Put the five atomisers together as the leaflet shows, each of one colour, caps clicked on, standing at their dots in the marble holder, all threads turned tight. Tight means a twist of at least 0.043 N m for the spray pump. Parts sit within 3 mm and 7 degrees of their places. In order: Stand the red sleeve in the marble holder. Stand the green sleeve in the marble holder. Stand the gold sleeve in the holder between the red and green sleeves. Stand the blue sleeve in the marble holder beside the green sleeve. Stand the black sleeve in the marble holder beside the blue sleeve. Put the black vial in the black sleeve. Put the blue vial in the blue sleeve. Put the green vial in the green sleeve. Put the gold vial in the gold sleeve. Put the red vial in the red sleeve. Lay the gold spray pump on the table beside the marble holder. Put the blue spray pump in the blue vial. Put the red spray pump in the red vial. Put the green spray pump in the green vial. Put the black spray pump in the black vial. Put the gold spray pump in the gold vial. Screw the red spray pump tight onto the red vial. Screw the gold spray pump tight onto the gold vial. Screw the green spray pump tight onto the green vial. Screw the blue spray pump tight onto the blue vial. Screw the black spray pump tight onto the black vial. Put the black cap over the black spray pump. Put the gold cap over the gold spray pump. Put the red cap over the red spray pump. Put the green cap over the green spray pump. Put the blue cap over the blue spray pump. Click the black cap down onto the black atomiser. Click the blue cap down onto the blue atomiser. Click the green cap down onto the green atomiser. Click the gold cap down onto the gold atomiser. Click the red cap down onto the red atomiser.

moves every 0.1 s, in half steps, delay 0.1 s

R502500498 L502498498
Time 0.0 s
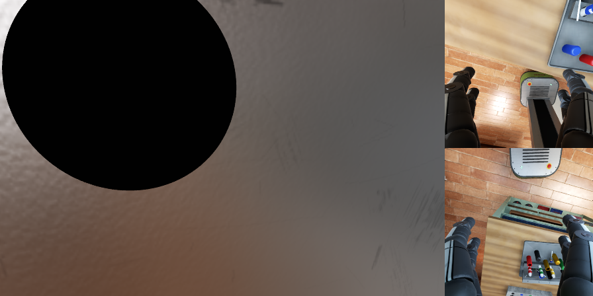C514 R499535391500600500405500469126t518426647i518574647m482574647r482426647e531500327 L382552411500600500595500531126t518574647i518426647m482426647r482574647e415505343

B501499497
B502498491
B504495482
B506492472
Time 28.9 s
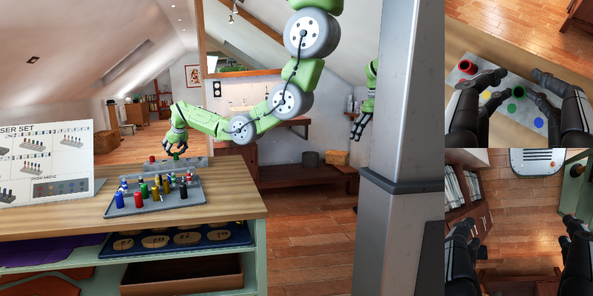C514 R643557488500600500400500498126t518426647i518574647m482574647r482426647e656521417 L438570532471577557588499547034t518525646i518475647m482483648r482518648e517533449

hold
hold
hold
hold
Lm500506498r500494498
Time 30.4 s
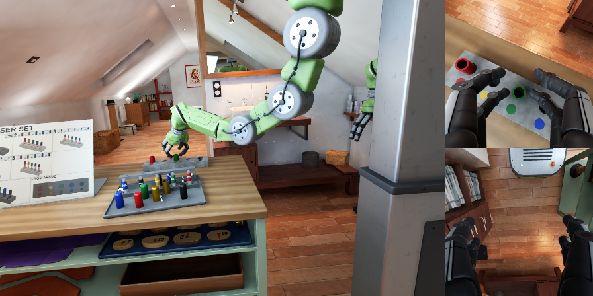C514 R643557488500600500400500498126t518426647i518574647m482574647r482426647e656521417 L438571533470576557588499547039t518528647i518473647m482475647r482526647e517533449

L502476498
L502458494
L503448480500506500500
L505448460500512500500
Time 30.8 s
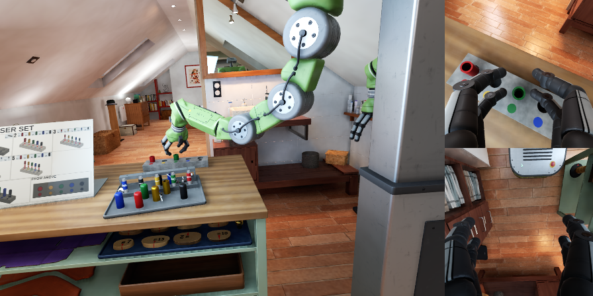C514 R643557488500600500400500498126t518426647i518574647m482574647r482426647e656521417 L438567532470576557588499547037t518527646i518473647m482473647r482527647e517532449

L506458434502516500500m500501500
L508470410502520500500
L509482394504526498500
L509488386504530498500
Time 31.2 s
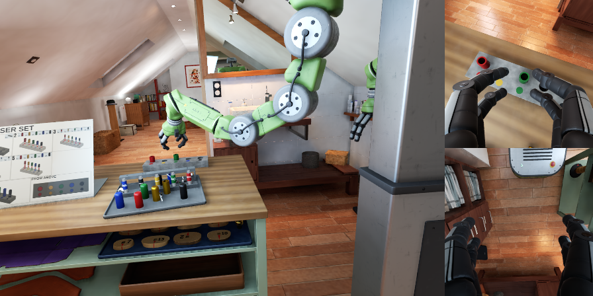C514 R643557488500600500400500498126t518426647i518574647m482574647r482426647e656521417 L440557517478575562594499534037t518527646i518473647m482473647r482527646e517534439

Re500498502 L509492382506530500500e497512446
L509494380506532500500e495508446
L509496380506532500500e491498450
L509496382508530500500e487494452
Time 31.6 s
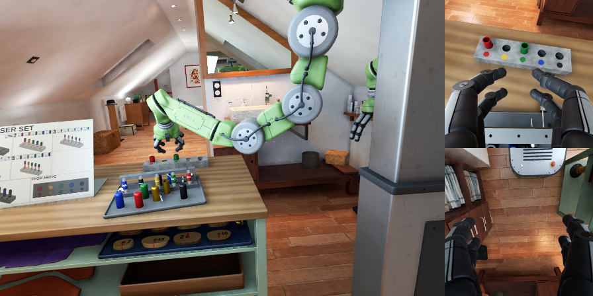C514 R643557488500600500400500498126t518426647i518574647m482574647r482426647e656521417 L442555492493572569599498512037t518527646i518473647m482474647r482527646e516535428

L511496388508528500500e483494454
L509498396508526500500
L508504404508524500500
L508510414506520500500
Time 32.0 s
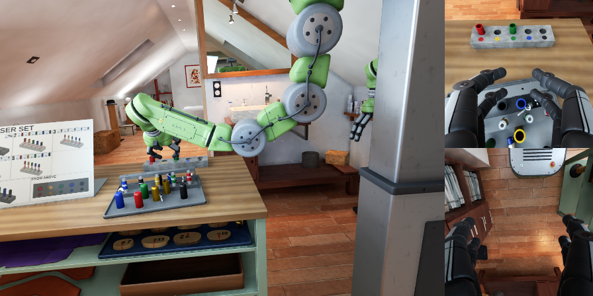C514 R643557488500600500400500498126t518426647i518574647m482574647r482426647e656521417 L444555471505568573600499495037t518527646i518473647m482474647r482527646e514534420

L506520430506516502500
L505528446504512502500
L505536468502508500500
L504538486500506500500
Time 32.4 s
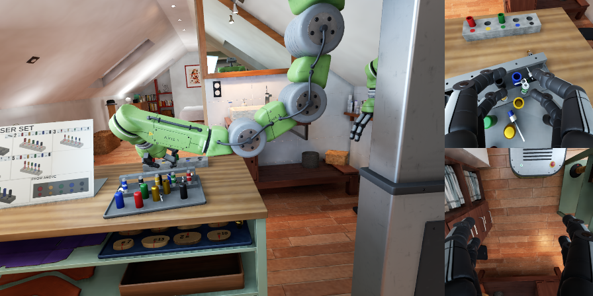C514 R643557488500600500400500498126t518426647i518574647m482574647r482426647e656521417 L445559456513565575598501482037t518527646i518473647m482474647r482527646e512532414

L502524496
L502506500500500500500
L502498500
hold
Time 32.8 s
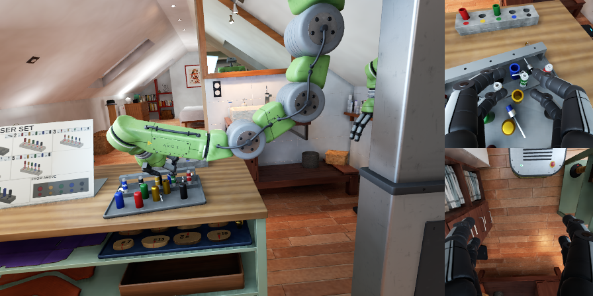C514 R643557488500600500400500498126t518426647i518574647m482574647r482426647e656521417 L445564454515565575598500480037t518527646i518473647m482474647r482527646e512533414

Lt500497500i500503500m500503500r500497500
Li500504499m500505498r500496499
Lt500492498i500513497m500514496r500488497
Lt500499500i500502500m500502500r500499500
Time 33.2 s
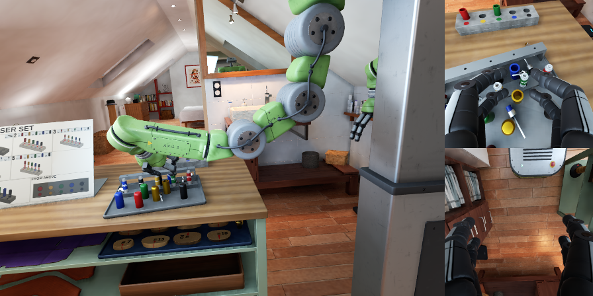C514 R643557488500600500400500498126t518426647i518574647m482574647r482426647e656521417 L445564454515565575598500480032t518524646i518476646m482477646r482524646e512533414

Lt500493498i500509498m500510498r500491498
Lt500502501i500496502m500494502r500504502
Li500496501
hold
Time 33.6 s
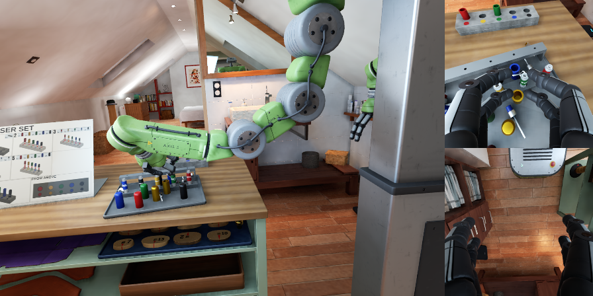C514 R643557488500600500400500498126t518426647i518574647m482574647r482426647e656521417 L445564454515565575598500480023t518520646i518481646m482482645r482519646e512533414

hold
hold
L500516502
L498532502
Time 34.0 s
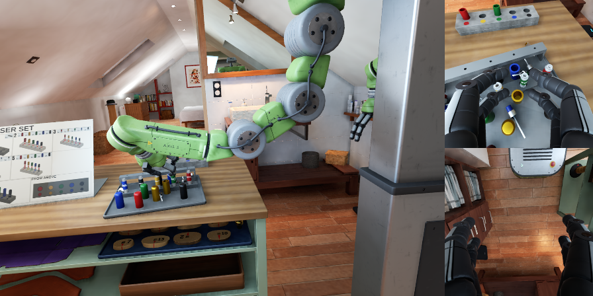C514 R643557488500600500400500498126t518426647i518574647m482574647r482426647e656521417 L445566454515565575598501480030t518523646i518477646m482477647r482523647e512534414

L500534500
L502524500500500500500
L502512500
hold
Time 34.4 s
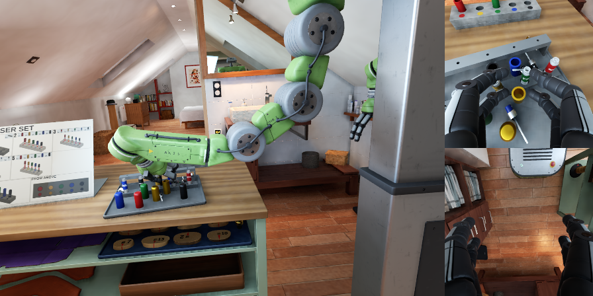C514 R643557488500600500400500498126t518426647i518574647m482574647r482426647e656521417 L445571454516564575598500480030t518523646i518477646m482477647r482523647e512535414

L502498498
hold
Lm500505501r500495501
Lm500506500r500494500
Lm500506500r500493500
Lm500507499r500492499
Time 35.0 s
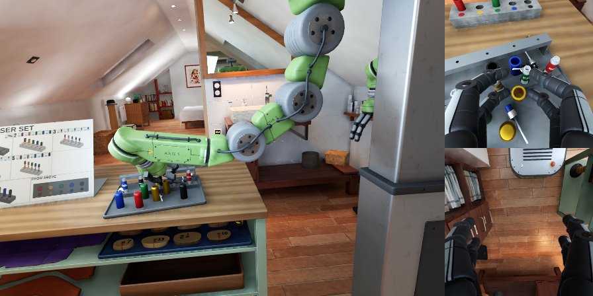C514 R643557488500600500400500498126t518426647i518574647m482574647r482426647e656521417 L445572454515564575598500480030t518523646i518477646m482480647r482520647e512535414

Lm500507499r500492498
Lm500507499
hold
Lm500507498
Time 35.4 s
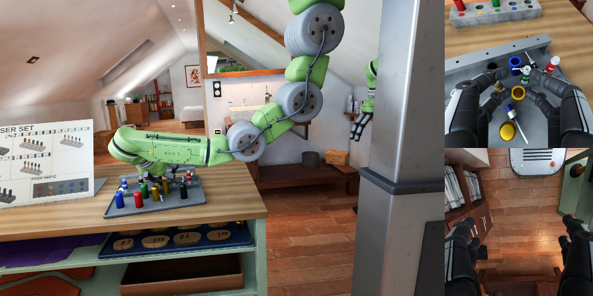C514 R643557488500600500400500498126t518426647i518574647m482574647r482426647e656521417 L445572454515564575598500480030t518523646i518477646m482482648r482517647e512535414

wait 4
L502500502
hold
hold
hold
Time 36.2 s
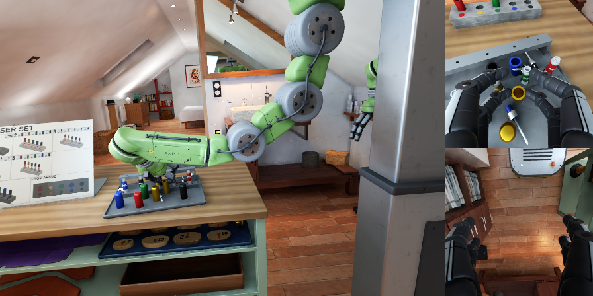C514 R644557488500600500400500498126t518426647i518574647m482574647r482426647e656521417 L445572454515564575598500480030t518523646i518477646m482482648r482517647e512535414

L502482500
L502460500
L502444504500496500500
L500434512498490500500
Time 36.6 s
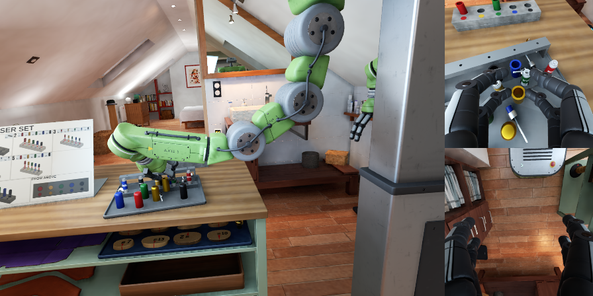C514 R643557488500600500400500498126t518426647i518574647m482574647r482426647e656521417 L445568454515565575598500480030t518523646i518477646m482482648r482517647e512534414

L495430530496482500500
L485434554494476498500
L478450581494472498500
L473466601496466500500e503510540
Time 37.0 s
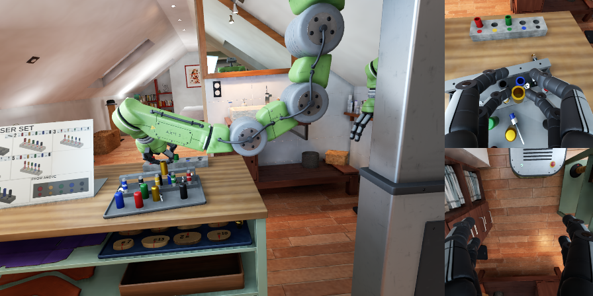C514 R644557488500600500400500498126t518426647i518574647m482574647r482426647e656521417 L443554461506567574600499492030t518523646i518477646m482482648r482517647e513532417

Re500500500 L471482611496462502500e507518546
L469492615496460502500
L469496615498458502500
L469498615500456502500
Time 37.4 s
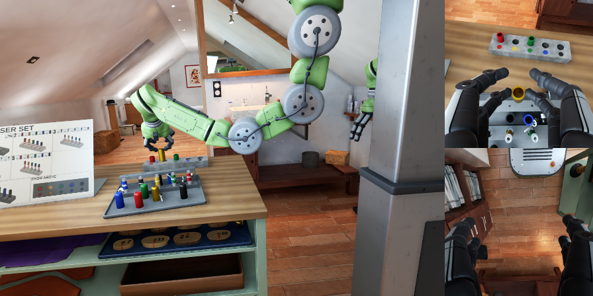C514 R643557488500600500400500498126t518426647i518574647m482574647r482426647e656521417 L435549485487570570598499519030t518523646i518477646m482482648r482517647e514534426

L469498613502456504500
L469498611502458506500
L471502605504460506500
L472506597504464506500
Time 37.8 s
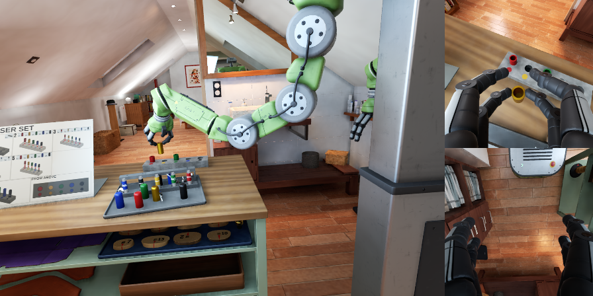C514 R643557488500600500400500498126t518426647i518574647m482574647r482426647e656521417 L426549512463569562586500552030t518523646i518477646m482482648r482517647e514532442

L478516585504470504500
L482522572504474504500
L487534554504478504500
L493542536504482504500
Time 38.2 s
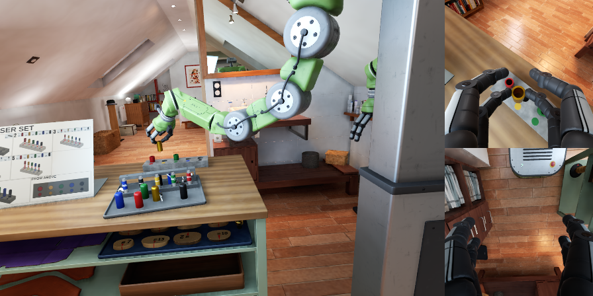C514 R643557488500600500400500498126t518426647i518574647m482574647r482426647e656521417 L421552529450567555574500567030t518523646i518477646m482482648r482517647e513529450

L496544518502488504500
L500538504502494502500
L502522498502496502500
hold
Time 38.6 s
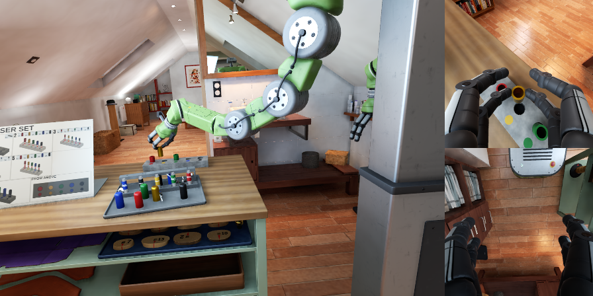C514 R643557488500600500400500498126t518426647i518574647m482574647r482426647e656521417 L420562534444565551567500574030t518523646i518477646m482482648r482517647e515530453

L502498498
hold
L504498496
L518502488498500500500
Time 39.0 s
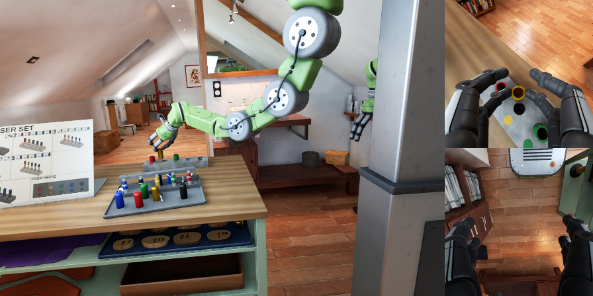C514 R643557488500600500400500498126t518426647i518574647m482574647r482426647e656521417 L420562534443565551566500575030t518523646i518477646m482482648r482517647e515531453

L531504479496500502500
L526506483
L510506494
L502508498
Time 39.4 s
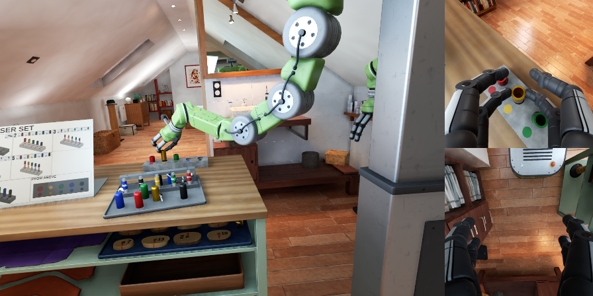C514 R644557488500600500400500498126t518426647i518574647m482574647r482426647e656521417 L424564531442565550566502575030t518523646i518477646m482482648r482517647e519534450

L500512498
L502518498
L502520498
L502516498
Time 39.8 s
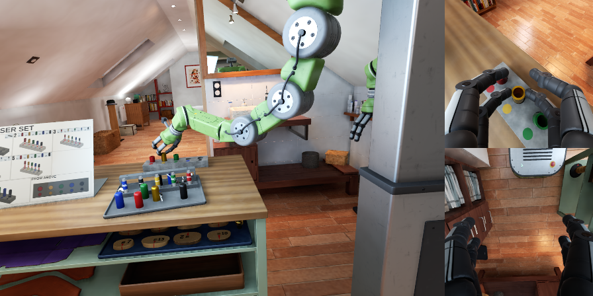C514 R643557488500600500400500498126t518426647i518574647m482574647r482426647e656521417 L424568531442565549566502575030t518523646i518477646m482482648r482517647e519534450

L502508498
L502502498
hold
hold
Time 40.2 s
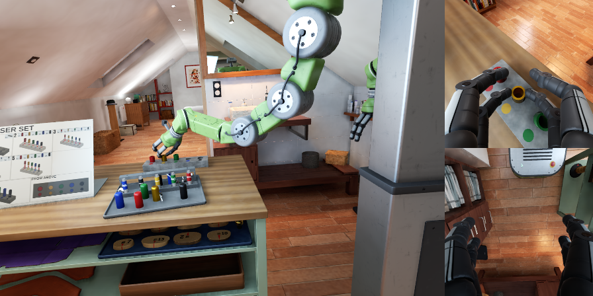C514 R643557488500600500400500498126t518426647i518574647m482574647r482426647e656521417 L424570531442565549566502575030t518523646i518477646m482482648r482517647e519535450

hold
hold
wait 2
L502496496
hold
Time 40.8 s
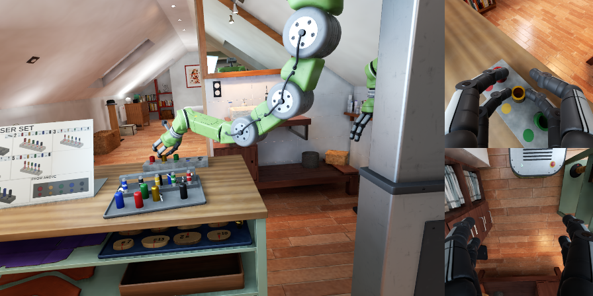C514 R643557488500600500400500498126t518426647i518574647m482574647r482426647e656521417 L424570531442565549566502575030t518523646i518477646m482482648r482517647e519535450

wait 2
Lm500503499r500497499
Lm500501500r500499500
Lt500501500i500499500m500499500r500501500
Lt500502500i500498500m500498500r500502500
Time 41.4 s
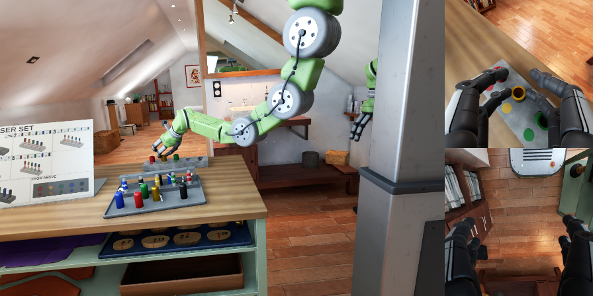C514 R643557488500600500400500498126t518426647i518574647m482574647r482426647e656521417 L424570531442565549566502575030t518523646i518477646m482482648r482518648e519535450

Lt500503500i500497500m500498500r500502500
Lm500498500r500502500
Lt500501500i500499500m500496499r500504499
Lt500499500i500501500m500495499r500506499
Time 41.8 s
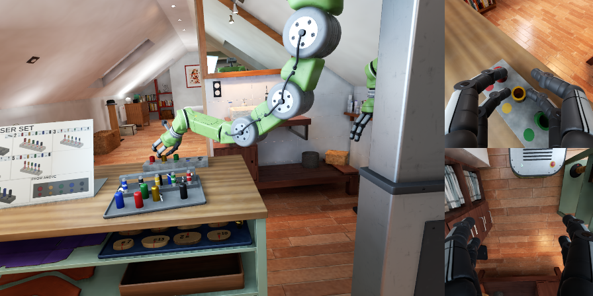C514 R643557488500600500400500498126t518426647i518574647m482574647r482426647e656521417 L424570531442565549566502575035t518526646i518474646m482479648r482520648e519535450

L502486498r500504499
L502464498498502500500
L504450494490510504500
L508452484476522511500m500500499
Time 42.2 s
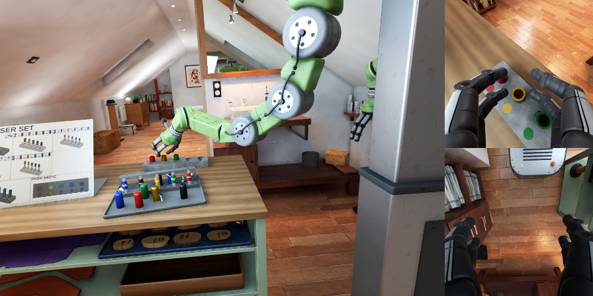C514 R643557488500600500400500498126t518426647i518574647m482574647r482426647e656521417 L424565531443566549568504574033t518525646i518475646m482475647r482525647e518533450

L511462470464534515500m500501500
L515472458458542517500
L517482452454546517500
L517486452454548517500
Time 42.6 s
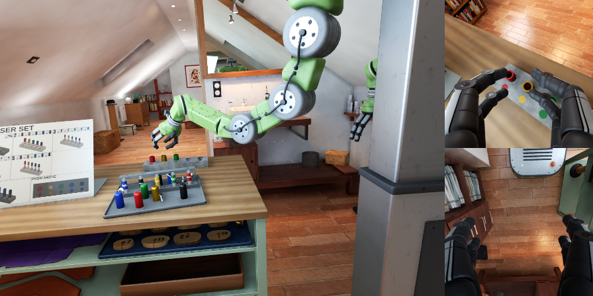C514 R643557488500600500400500498126t518426647i518574647m482574647r482426647e656521417 L426559525447571546580526554033t518525646i518475646m482475647r482525647e518533449

L517492452456550515500
L517496452456552513500e494502492
L515498454458552513500e494502492
L515498456460554513500e496498492
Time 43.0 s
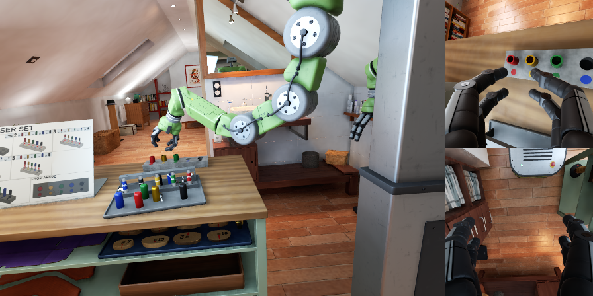C514 R644557488500600500400500498126t518426647i518574647m482574647r482426647e656521417 L430557515454579540588547509033t518525646i518475646m482476647r482525647e518533446

L515498456460556511500e496496492
L515498454462556509500e494496494
L515498456464556509500e494496494
L515498458464558509500e494494494
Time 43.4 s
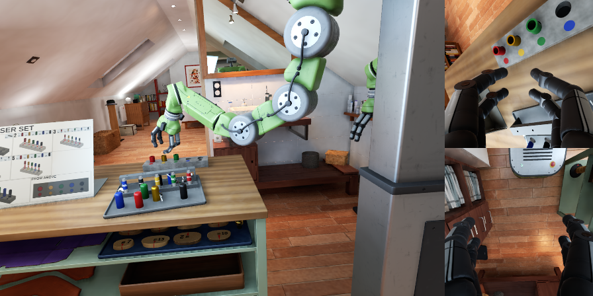C514 R643557488500600500400500498126t518426647i518574647m482574647r482426647e656521417 L433557505461586534576550459033t518524646i518475646m482476647r482525647e517532444

L515498458466558507500e492494496
L515498458468560505500e492494496
L513498458470560505500e492494494
L513498458470562503500e492494496
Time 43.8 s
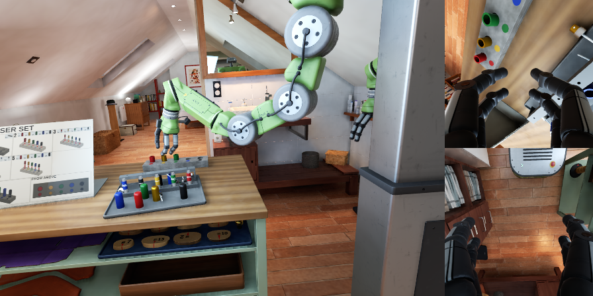C514 R643557488500600500400500498126t518426647i518574647m482574647r482426647e656521417 L436558496470591526545538420033t518524646i518475646m482476647r482525647e516532443

L515500458472562503500e492494496
L515498456474562501500e494494494
L517498456474562499500e492496494
L515500456476564499500
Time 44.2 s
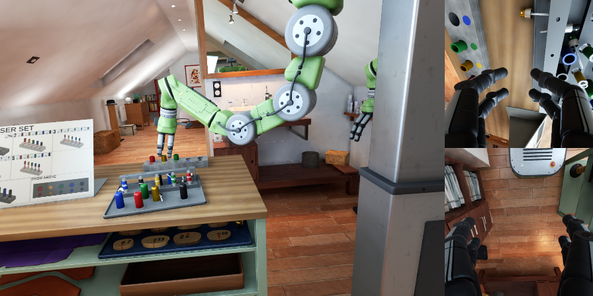C514 R643557488500600500400500498126t518426647i518574647m482574647r482426647e656521417 L439558486478596519502520402033t518524646i518475646m482476647r482525647e514531441

L515502456478564497500
L517502454480564495500
L517504452480566495500
L517508452482566494500
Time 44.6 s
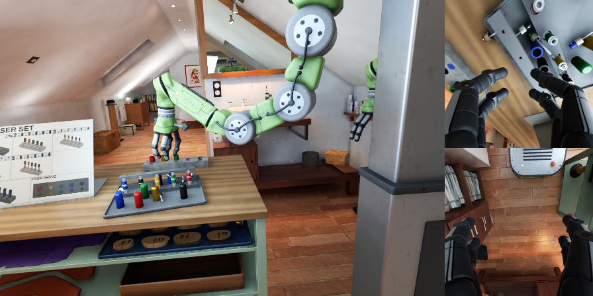C514 R643557488500600500400500498126t518426647i518574647m482574647r482426647e656521417 L443558477487599511455505411033t518524646i518475646m482476647r482525647e513530439

L517514454484564492500
L515520456486562490500
L511528464488554492500
L507534478492540494500
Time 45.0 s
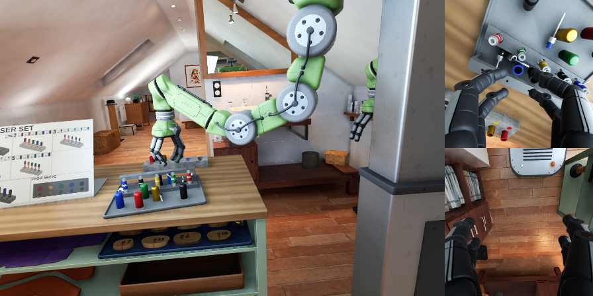C514 R644557488500600500400500498126t518426647i518574647m482574647r482426647e656521417 L446562466496600503418499443033t518524646i518475646m482476647r482525647e513530436

L506528490496524496500
L504512496
Le510462496
L502498498500500500500
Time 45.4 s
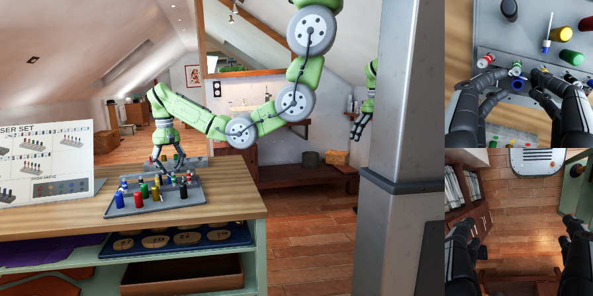C514 R643557488500600500400500498126t518426647i518574647m482574647r482426647e656521417 L447567463500600500408500461033t518524646i518475646m482476647r482525647e514532436

Le508460498
hold
Lt500499500i500501500m500501500r500499500
Lt500495499i500507498m500509498r500492498
Lt500498500i500502500m500503500r500498500
Lt500496499i500505499m500506498r500494499
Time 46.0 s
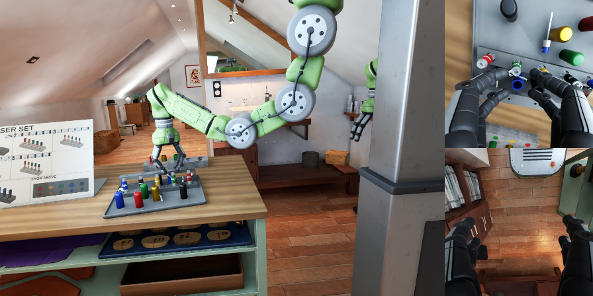C514 R643557488500600500400500498126t518426647i518574647m482574647r482426647e656521417 L447568463500600500408500461027t518522646i518478646m482479646r482521646e513532436

Lt500490497i500514496m500514495r500486496
Lt500499500i500502500m500502500r500498500
Li500497502m500495502r500504502
Lr500508503
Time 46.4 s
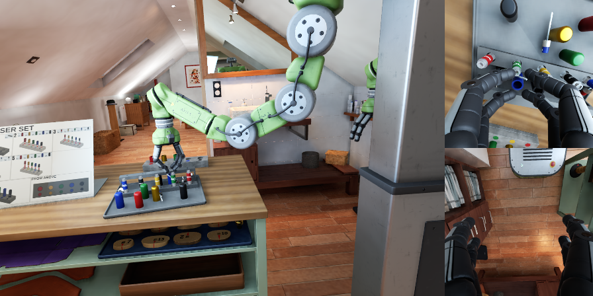C514 R643557488500600500400500498126t518426647i518574647m482574647r482426647e656521417 L447567463500600500408500461015t518517645i518486644m482487644r482514645e513532436

Lt500503501r500505501
Li500498500
hold
hold
L504516500
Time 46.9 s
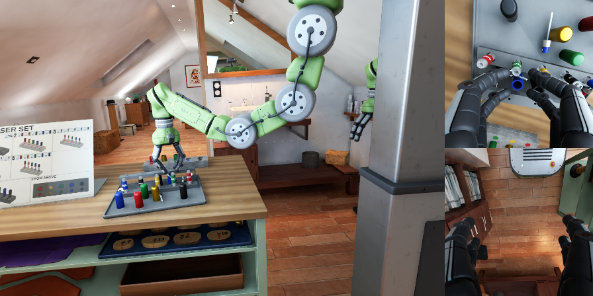C514 R643557488500600500400500498126t518426647i518574647m482574647r482426647e656521417 L447567463500600500408500461026t518521646i518479646m482479647r482521646e513532436

L506532502
L504532500e506514498
L502524500e504506498
L502514498e502504498
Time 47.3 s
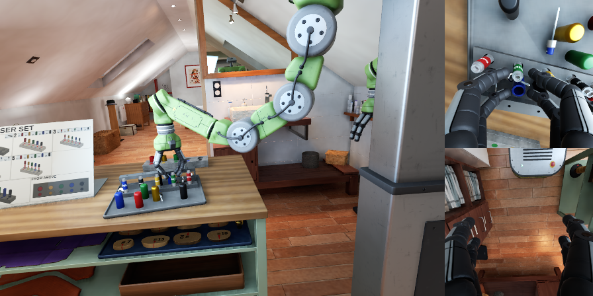C514 R643557488500600500400500498126t518426647i518574647m482574647r482426647e656521417 L447574464500600500408500461026t518521646i518479646m482479647r482521646e515535436

Le500502498
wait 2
Lm500506500r500494500
hold
Lm500507499r500494500
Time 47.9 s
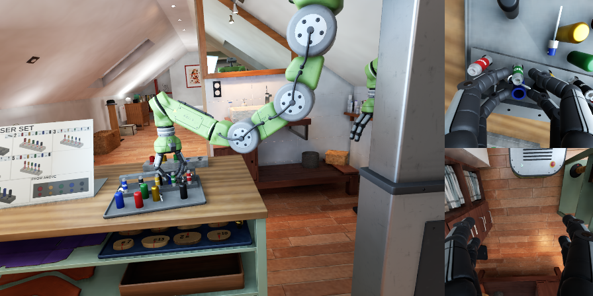C514 R643557488500600500400500498126t518426647i518574647m482574647r482426647e656521417 L447575464500600500408500461026t518521646i518479646m482481647r482519647e515536435

Lm500508498r500493499
hold
Lr500493499
hold
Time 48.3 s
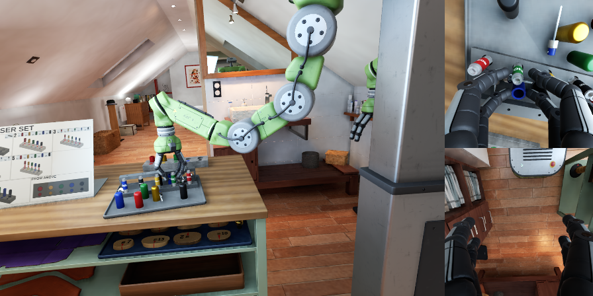C514 R643557488500600500400500498126t518426647i518574647m482574647r482426647e656521417 L447575464500600500408500461026t518521646i518479646m482482647r482518648e515536435

hold
hold
hold
hold
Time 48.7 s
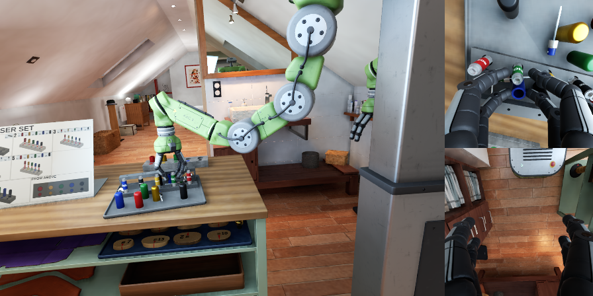C514 R643557488500600500400500498126t518426647i518574647m482574647r482426647e656521417 L447575464500600500408500461026t518521646i518479646m482482647r482518648e515536435

L502500500
hold
L502500498
hold
